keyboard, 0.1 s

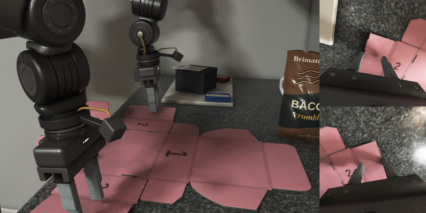R -111 303 448, 15 99 0, -29 5 -96, 53. L -15 305 943, 13 99 -6, -10 -5 -99, 52. Base. Camera 333, 0 31 95, 100 0 0

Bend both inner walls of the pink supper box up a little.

R> d1 r6 w3 k2 x3 L> r6 s3 i2 x3
